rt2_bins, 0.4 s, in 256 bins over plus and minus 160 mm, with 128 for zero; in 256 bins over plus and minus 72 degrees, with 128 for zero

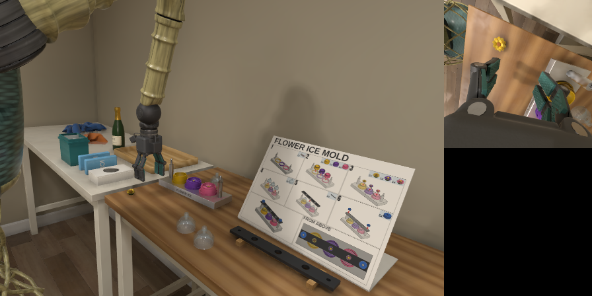R 599 -73 81, 1 0 -100, 98 -22 1, 76. Base. Camera -172 -769 451, 86 44 -25, 47 -88 6

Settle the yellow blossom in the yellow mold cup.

0 102 169 120 128 128 128 82 128 128 128
